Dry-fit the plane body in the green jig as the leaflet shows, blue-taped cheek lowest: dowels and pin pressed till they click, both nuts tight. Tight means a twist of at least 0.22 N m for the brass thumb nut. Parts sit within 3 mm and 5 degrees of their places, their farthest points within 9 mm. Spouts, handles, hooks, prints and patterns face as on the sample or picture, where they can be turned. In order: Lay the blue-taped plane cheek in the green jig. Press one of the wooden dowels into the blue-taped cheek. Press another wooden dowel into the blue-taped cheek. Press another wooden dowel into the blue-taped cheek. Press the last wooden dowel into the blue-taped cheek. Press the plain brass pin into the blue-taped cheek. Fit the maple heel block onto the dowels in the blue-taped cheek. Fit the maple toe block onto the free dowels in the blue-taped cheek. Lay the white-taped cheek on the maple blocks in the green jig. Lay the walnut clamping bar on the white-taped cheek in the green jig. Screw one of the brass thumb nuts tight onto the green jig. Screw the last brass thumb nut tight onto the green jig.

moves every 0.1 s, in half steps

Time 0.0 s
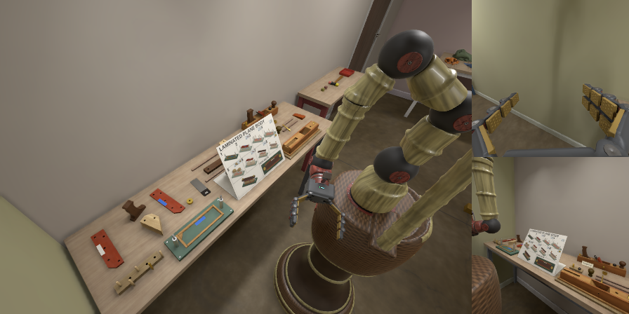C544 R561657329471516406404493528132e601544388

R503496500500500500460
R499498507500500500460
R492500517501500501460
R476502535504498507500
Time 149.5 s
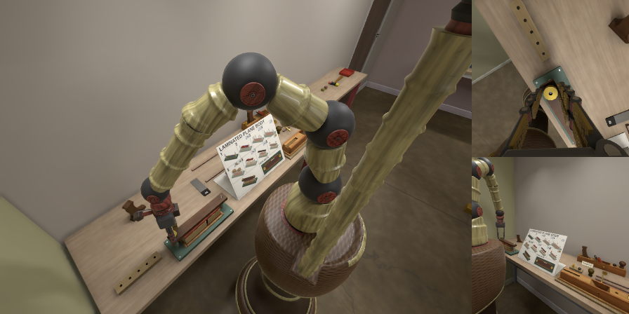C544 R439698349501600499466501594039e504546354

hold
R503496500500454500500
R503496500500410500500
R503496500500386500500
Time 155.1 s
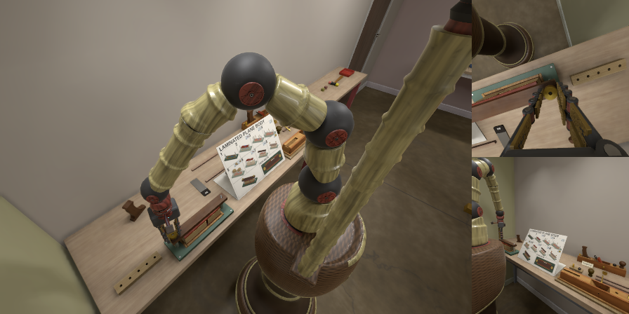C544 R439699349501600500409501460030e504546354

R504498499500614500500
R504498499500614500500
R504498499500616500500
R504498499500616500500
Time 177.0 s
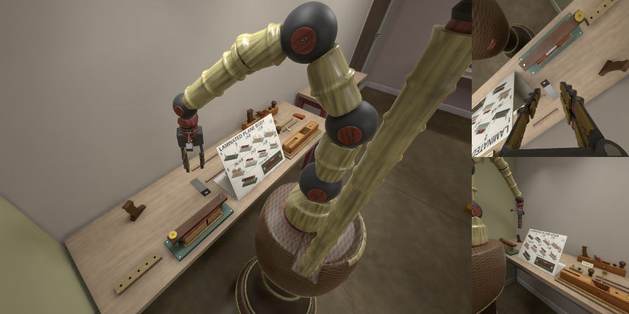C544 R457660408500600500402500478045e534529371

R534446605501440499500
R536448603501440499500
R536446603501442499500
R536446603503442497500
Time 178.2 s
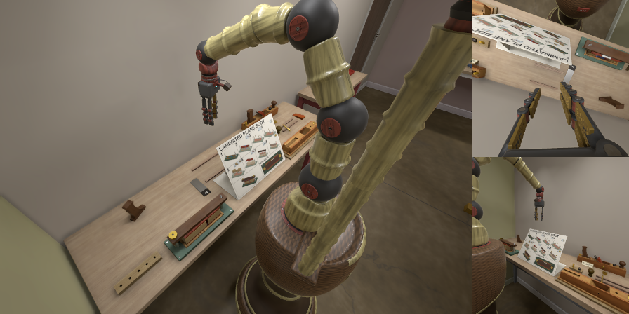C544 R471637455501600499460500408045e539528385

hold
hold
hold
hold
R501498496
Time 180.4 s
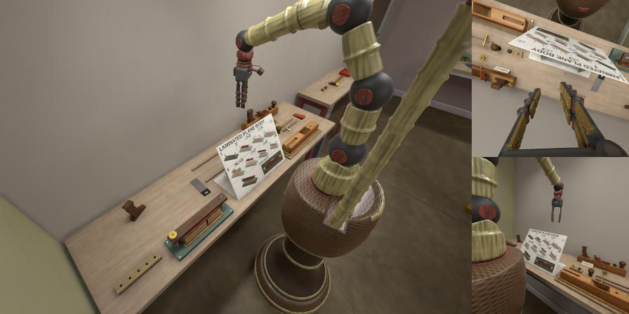C544 R509637495501600499460500408045e576528424

B495475500
B497485500
hold
hold
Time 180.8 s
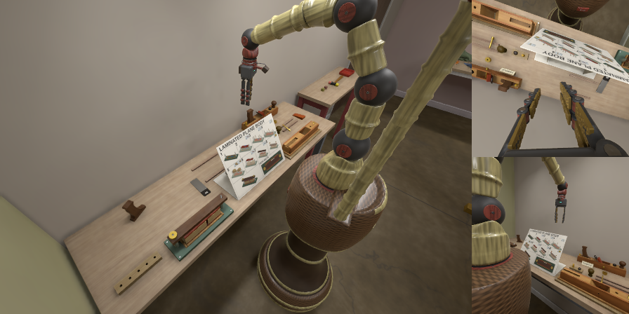C544 R514637500501600500460500408045e581528429

hold
hold
hold
hold
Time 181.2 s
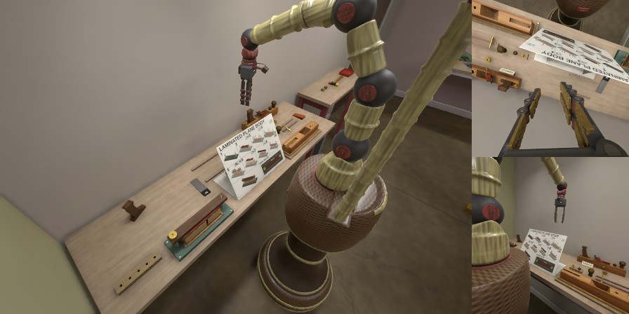C544 R513637499501600500460500408045e581528429

hold
hold
hold
R508502506
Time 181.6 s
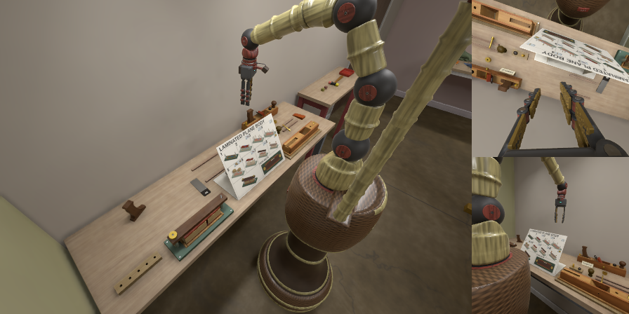C544 R514637500501600500460500408045e581528429

R518510518500498500500
R534522537500494500500
R545530554500488500500
R557538568500478500500
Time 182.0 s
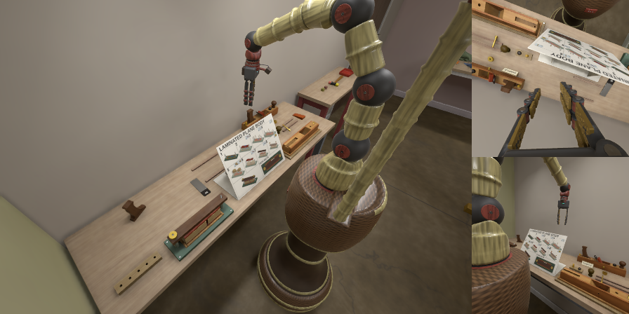C544 R519641506501600500464500407045e581529433

R562544576500468500500
R565548579500458500500
R566546581503450500500
R566546578503446500500
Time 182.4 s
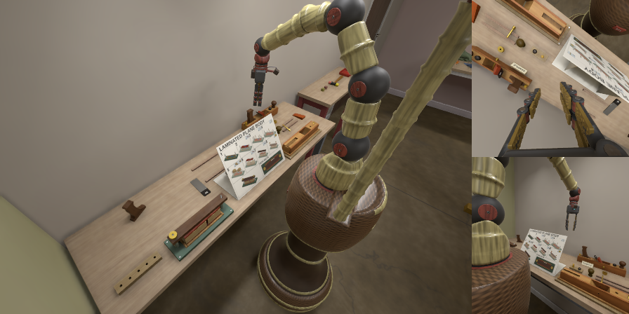C544 R530650521500600498487499401045e581533444

R566546578503444500500
R565546579501444499500
R565548579501444499500
R564548578503444500500
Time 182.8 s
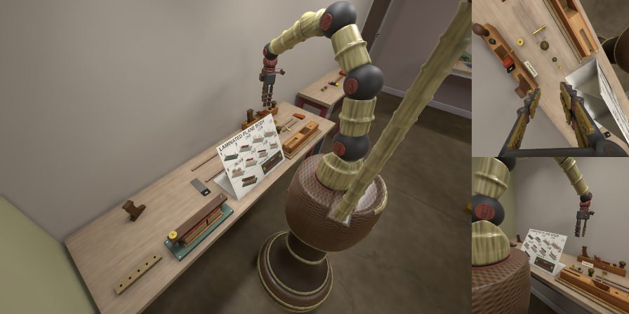C544 R545662540500600498530498405045e583540457

R564546578503444500500
R565546576504444499500
R564548575504444499500
R562552574503444500500
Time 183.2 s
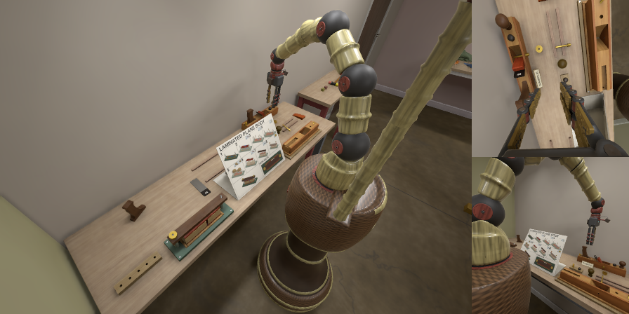C544 R556671554500600499561499421045e586548470

R559556574501446499500
R557564571501446499500
R554570565503446500500
R547578558503452500500
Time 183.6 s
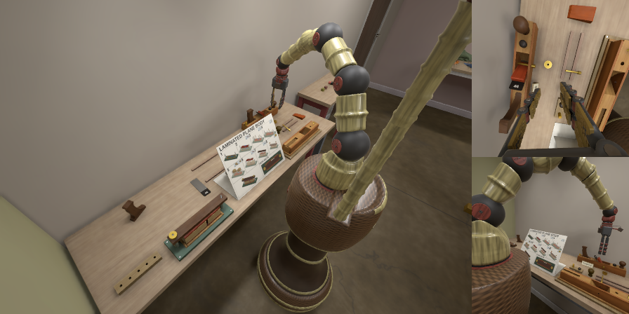C544 R570686571500600499589500454045e590561484

R541584550503460500500
R530588535503470500500
R520586523503480500500
R507570510
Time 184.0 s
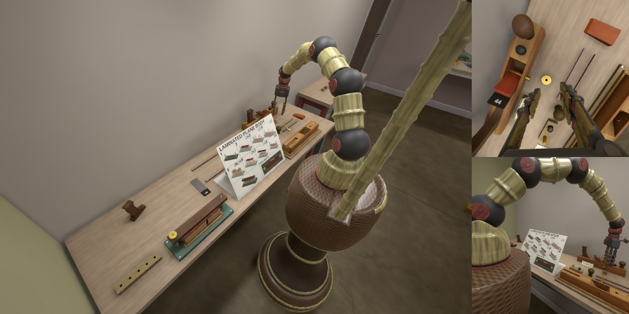C544 R576704579499600499597500475045e592575494

R503550503503496500500
R500526500
R500510497
hold
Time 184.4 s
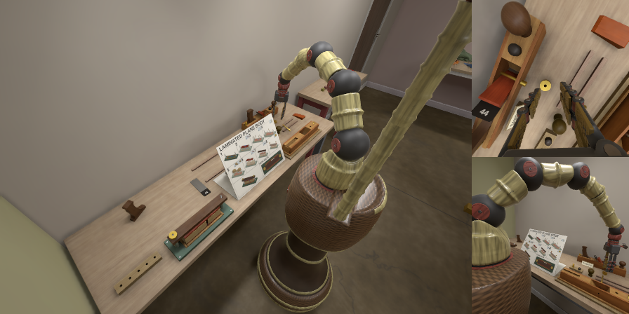C544 R577712580499600499597500477045e592579496

R500498497
hold
hold
hold
hold
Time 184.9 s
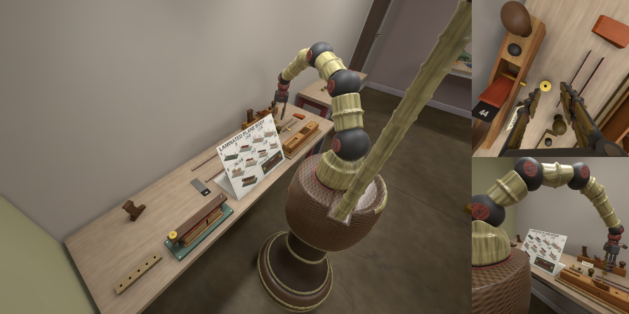C544 R577713580499600500597500476045e592580496

R499494496
hold
R500494494
hold
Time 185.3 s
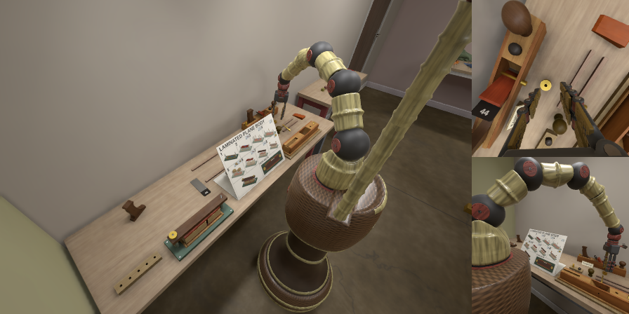C544 R576712580499600500597500476045e592579496

hold
hold
R497500500
R494504500
R489512503501500499500
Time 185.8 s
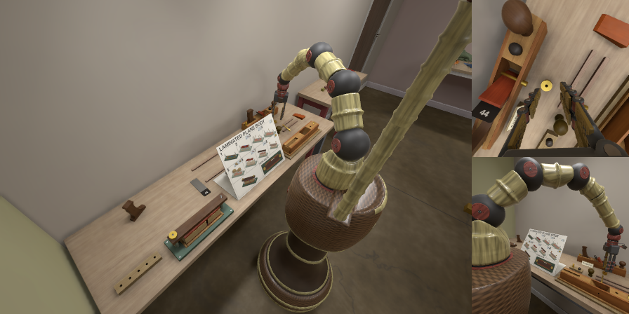C544 R576713580499600500597500476045e591580497

R486518503
R487526501
R494530500
R499530499
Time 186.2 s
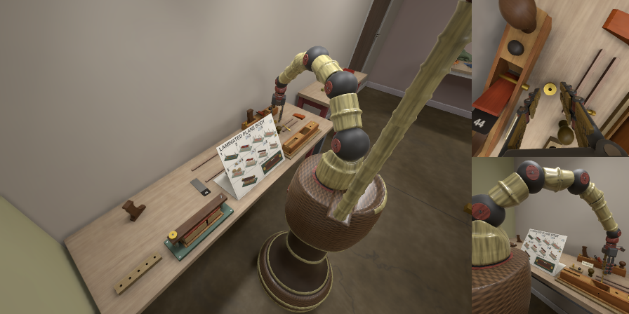C544 R574720581500600500597500476045e590584499

R500524497
R501518496
R500508497
hold
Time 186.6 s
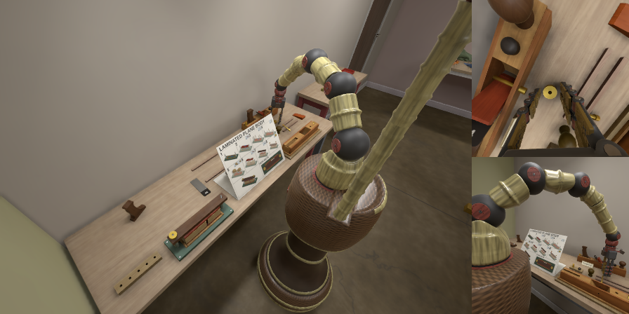C544 R574723581500600500597500476045e589587500

hold
R500496497500500500477
hold
hold
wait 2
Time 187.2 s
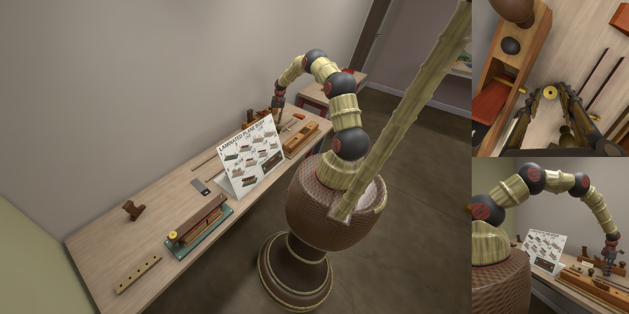C544 R573724581500600500597500476038e589588500

hold
hold
hold
hold
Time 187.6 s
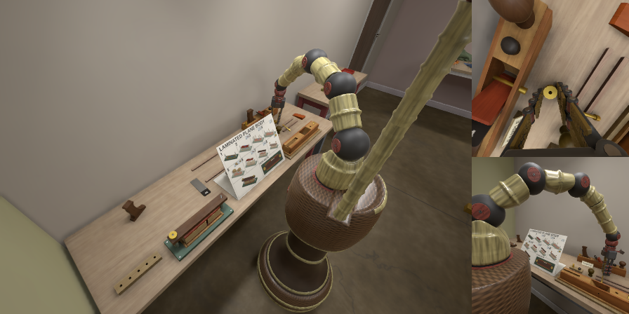C544 R573724581500600500597500476030e589588500

hold
hold
hold
R503486497
R501474496
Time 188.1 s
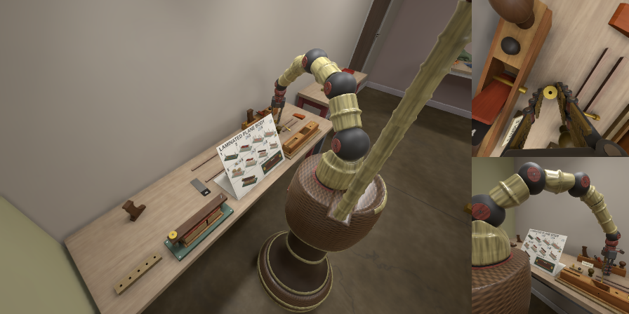C544 R574723581500600500597500476030e589587500

R503452489
R506432477
R509410466
R510398453
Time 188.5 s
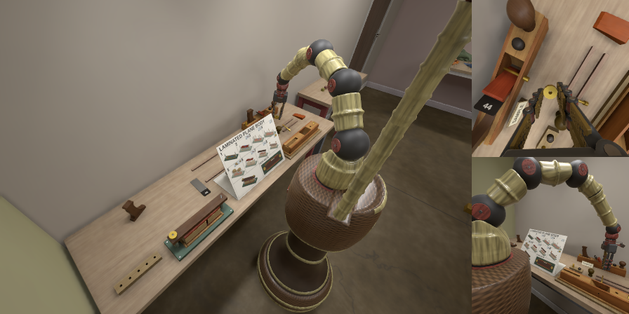C544 R575709577500600501597500476030e590577494

R510394445
R510398436
R507404428
R507412419
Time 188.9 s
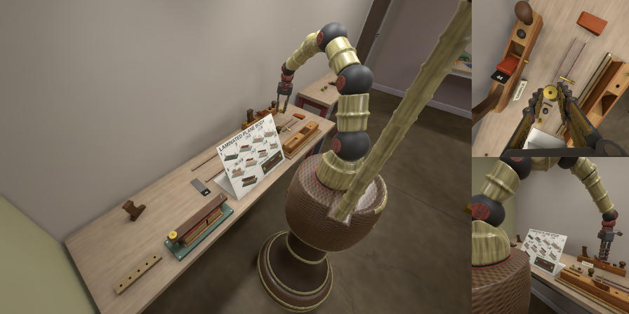C544 R576689564500600501597500476030e593558481

R506418412
R507424405
R506432401
R504438397
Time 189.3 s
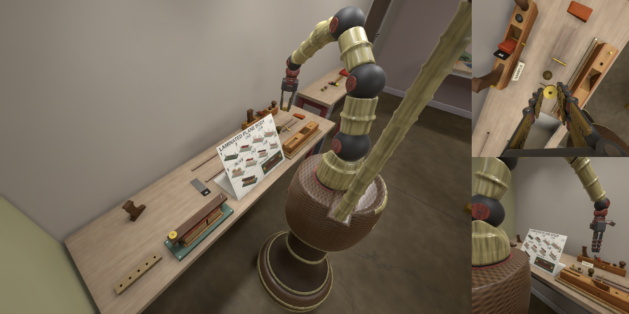C544 R578675545500600501597500476030e595543463

R499444394
R490450391
R482460388497498500500
R475468387497494500500
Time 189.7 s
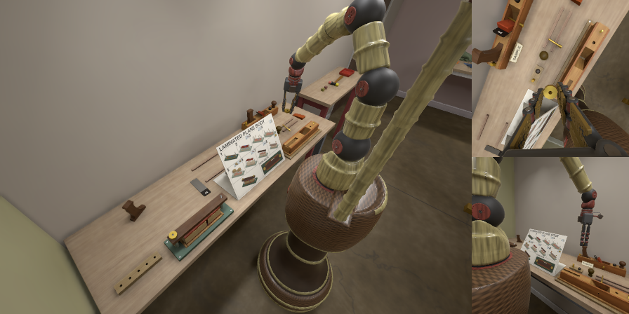C544 R575666523500600501597500477030e597533444

R468476388497490500500
R460482390497484500500
R453490391497476500500
R448498394497470500500
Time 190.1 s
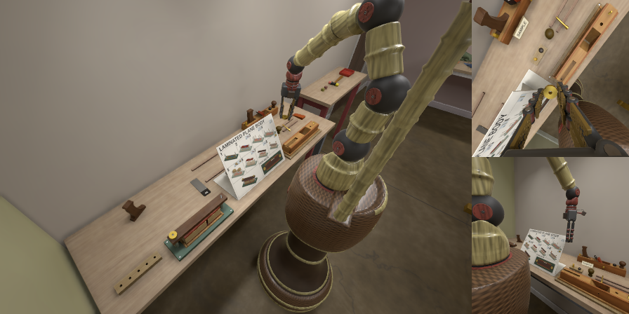C544 R567663501501600501600499490030e598527427

R444506398497464500500
R439512400499462501500
R436514402499460501500
R434516402497460503500
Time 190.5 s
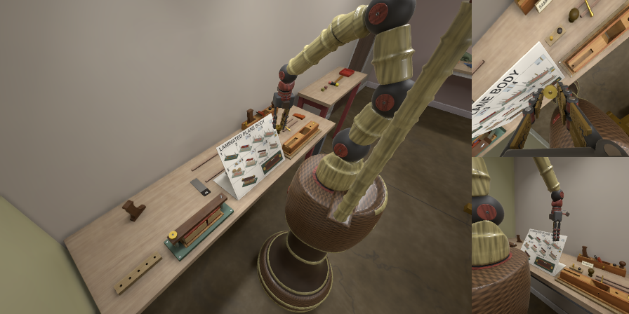C544 R555666481501600502599499517030e598526417

R431518405497460503500
R431520405497460503500
R432520407499458501500
R434520405497458500500
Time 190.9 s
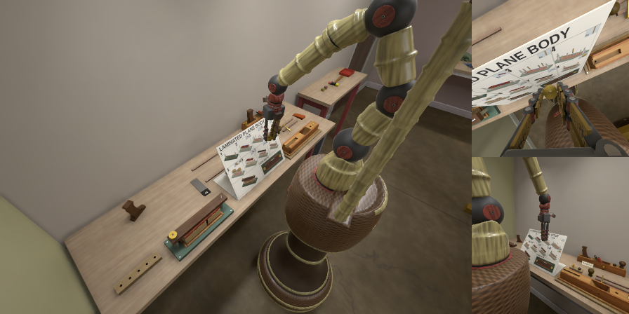C544 R541670462501600502590498544030e596526413

R432520404496460501500
R431520405497460503500
R432520407497460503500
R432520407497460503500
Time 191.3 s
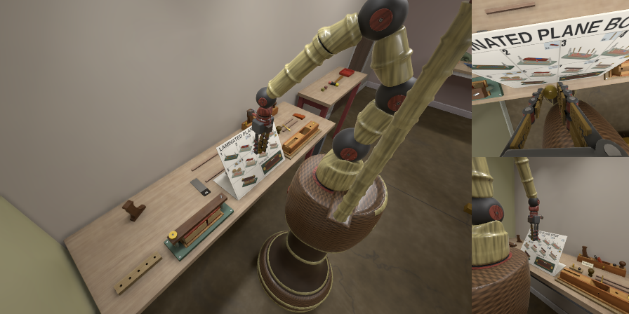C544 R527675443501600501574498567030e591527411

R432518407497460503500
R434520405496458501500
R432518407496458501500
R432520407499460501500
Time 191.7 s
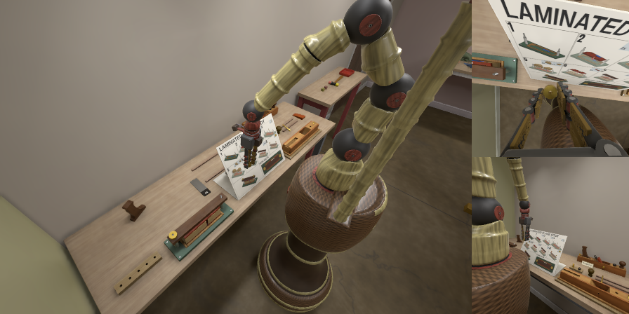C544 R513679425501600501552499585030e581530409

R432520407499462501500
R432520407497464503500
R432520409496468501500
R431522411497474500500
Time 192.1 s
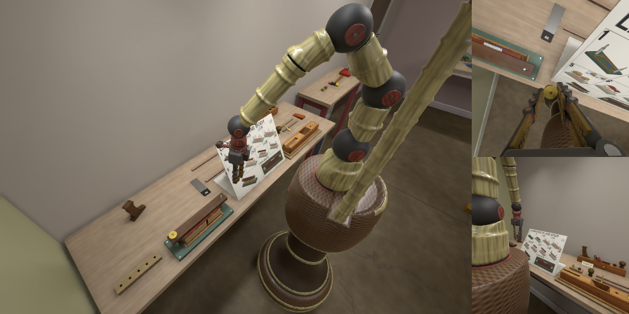C544 R499684406501600501530499595030e569534404

R432522418499482501500
R436522431497490503500
R453522453497494503500
R472524475
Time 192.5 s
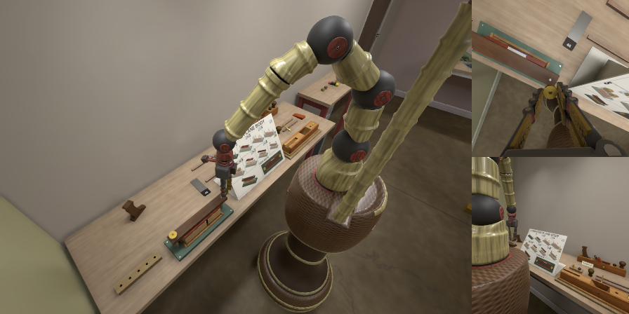C544 R488689394500600501523499597030e557539399

R489518492
R499508499
R503502500
hold
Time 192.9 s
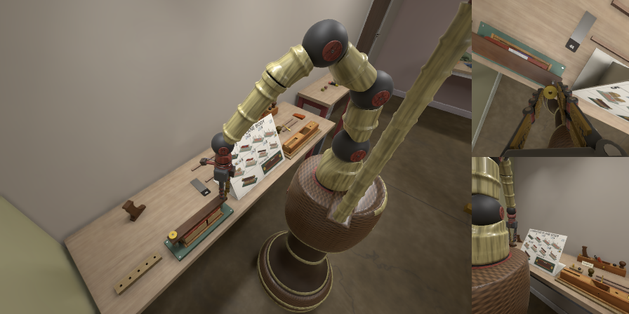C544 R487692393500600500523500597030e554541399

hold
hold
hold
hold
R504496501
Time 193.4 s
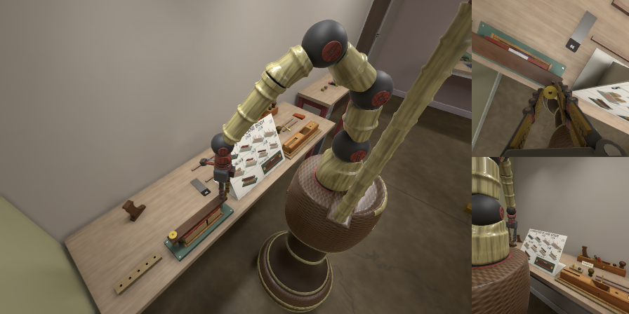C544 R486692393500600500523500597030e554541398

R504496504
R504496504
hold
R504496501
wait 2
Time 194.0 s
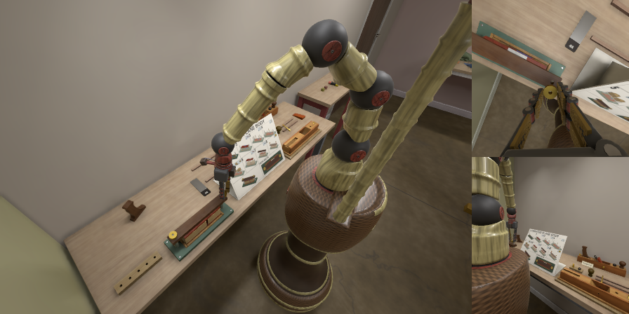C544 R487692393500600500523500597030e554541399

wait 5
R499498504
R496498507
R493498507
R493498507
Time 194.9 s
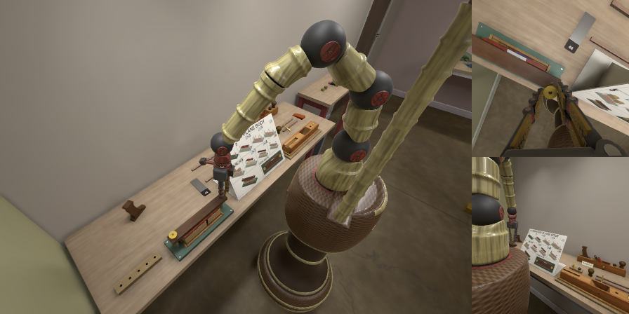C544 R486692394500600500523500597030e553542399

R494498506
R497500506
R499502504
R503506503
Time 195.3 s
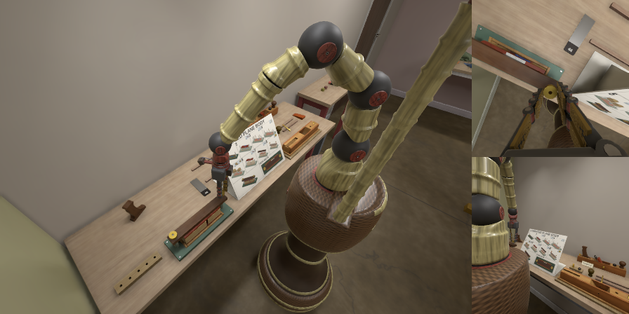C544 R484693395500600500523500597030e552542400

R503508500
R503508500
R503508500
R504508501
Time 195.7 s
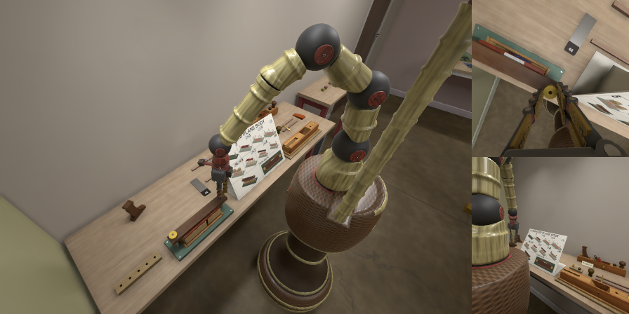C544 R484695395500600500523500597030e550543399

R506508500
R504506501
R503508500
R504508499
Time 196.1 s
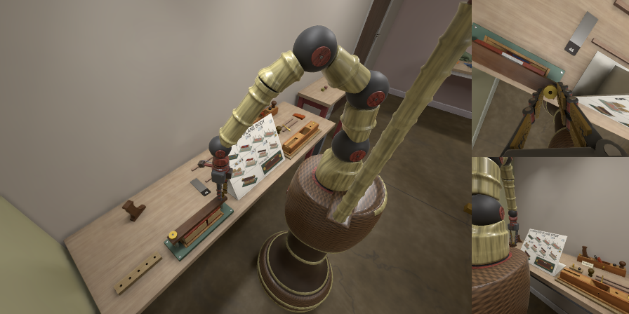C544 R484697396500600500523500597030e549544399

hold
R506506500
hold
hold
R506506500499546499500
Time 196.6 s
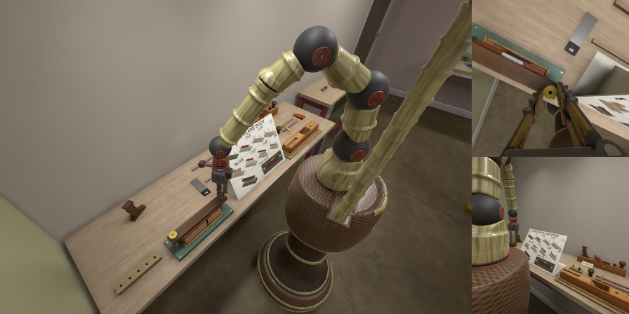C544 R484697396499600500523500597030e549545399

R506506500499592499500
R506506500499614499500
R506506500497616500500
R506506500497616500500
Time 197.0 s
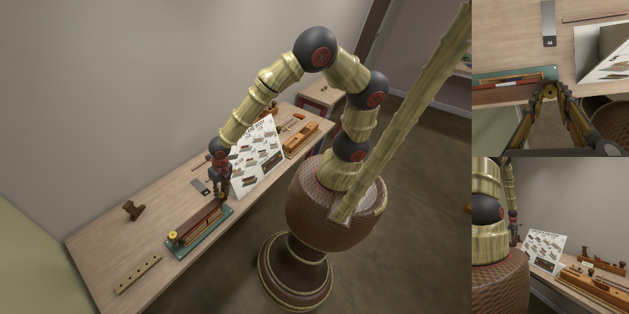C544 R484697395500600501581499559030e549545399

R506506500497616500500
R506506500499616501500
R507506501499616501500
R507506501499616501500
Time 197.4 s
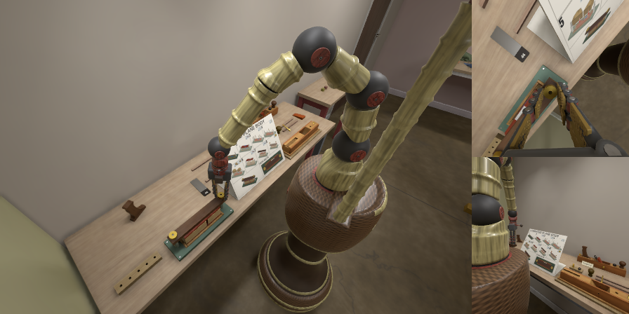C544 R484697395500600501598500482030e548545399

R507506501499618501500
R508506500499618501500
R508506500499616501500
R508506500499616501500
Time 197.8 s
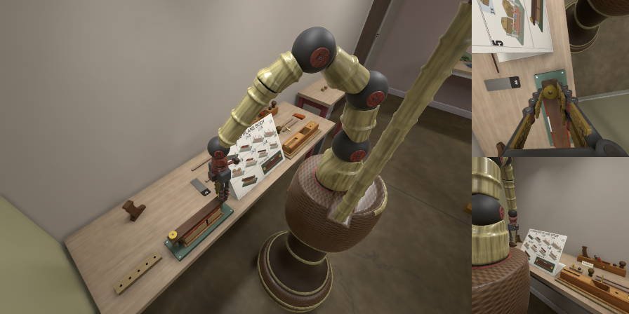C544 R483697395501600501562500422030e548545399

R508504500499616501500
R508504500499616501500
R508504500499616501500
R510504499500618500500
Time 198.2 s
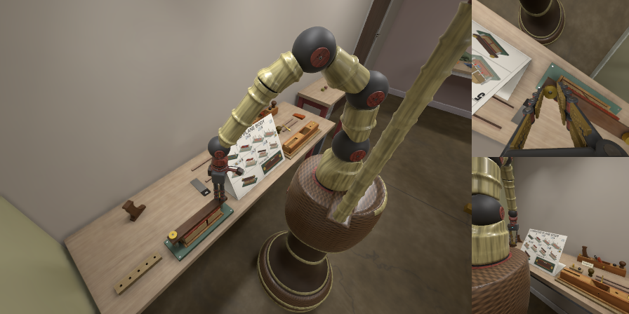C544 R483697396500600501476501403030e549545399

R510504499499618499500
R510504499497616500500
R508504497497616500500
R508504497497616500500
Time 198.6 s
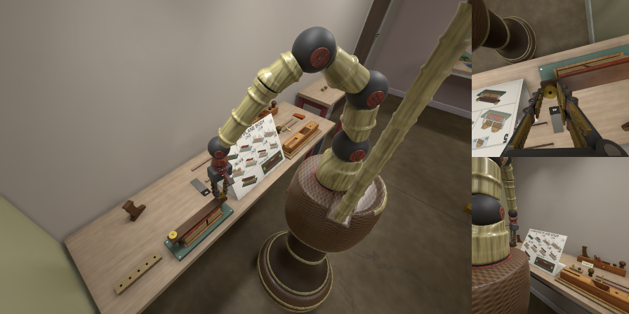C544 R484697396501600501413501451030e549545399

R508504497499616501500
R508504497499616501500
R508504497497618503500
R507504499497618503500
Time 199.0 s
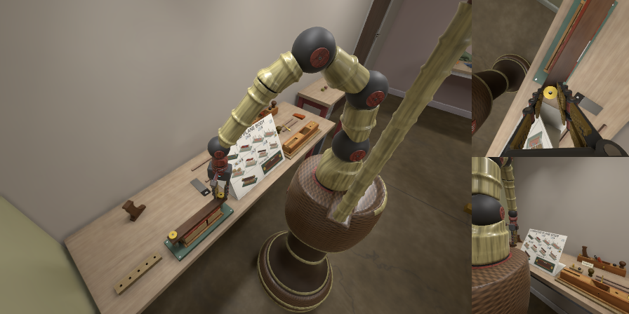C544 R484697396501600501402501520030e549545399

R507504499499616501500
R506504497499616501500
R506504497499608501510
R506504497499572501509
